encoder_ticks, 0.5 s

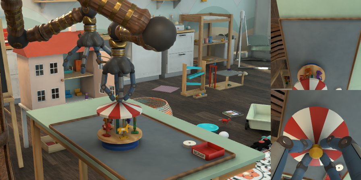R joints 33 62 -109 119 56 -89 106, 460 -7 222, 0 0 -100, 97 -26 0, 32, tips 0 -25 179, 27 0 179, 0 26 179, -25 0 179. L joints 87 44 -102 136 48 -115 -81, 441 293 295, 0 0 -100, 58 82 0, 195, tips 0 137 159, 137 0 162, 0 -137 162, -137 0 162. Torso joints 524. Camera -140 -1477 679, 40 88 -26, 91 -42 -1
2426,2749,812,3398,2690,1037,3249,32,0,-25,179,27,0,179,0,26,179,-25,0,179,3035,2543,889,3591,2590,745,1125,195,0,137,159,137,0,162,0,-137,162,-137,0,162,524

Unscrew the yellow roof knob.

2410,2784,793,3399,2706,1068,3122,12,0,-16,174,15,0,174,0,13,172,-11,0,173,3035,2543,889,3591,2590,745,1125,195,0,137,159,137,0,162,0,-137,162,-137,0,162,524
